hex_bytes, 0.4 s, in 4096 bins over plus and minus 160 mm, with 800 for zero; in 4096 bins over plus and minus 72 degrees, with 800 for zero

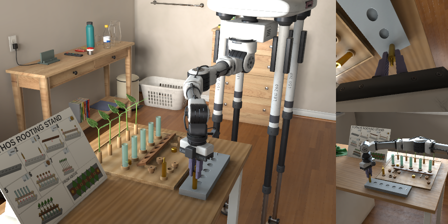R 108 690 1231, 0 100 0, 77 0 -64, 16. Base. Camera 775, 1 35 94, 100 -2 0

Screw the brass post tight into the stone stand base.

8008008007FC804C45FF9800800800
